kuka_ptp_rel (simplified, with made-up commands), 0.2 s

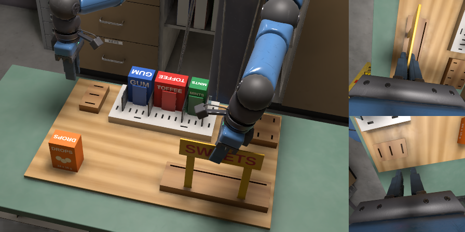R joints 0 29 79 0 -108 73, 601 -220 154, 0 0 -100, 96 29 0, 20. L joints 11 46 52 15 -96 97, 691 277 181, 7 -25 -97, -96 -28 0, 7. Torso joints 830. Base. Camera 1453 538 1078, -64 -32 -70, -49 87 5

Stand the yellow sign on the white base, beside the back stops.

R: PTP_REL {A1 0.01, A2 -0.02, A3 0.05, A4 0.01, A5 -0.02, A6 -0.01}
L: PTP_REL {A1 -0.17, A2 0.06, A3 5.23, A4 0.22, A5 -5.05, A6 1.57}
L: GRIP(0.0)
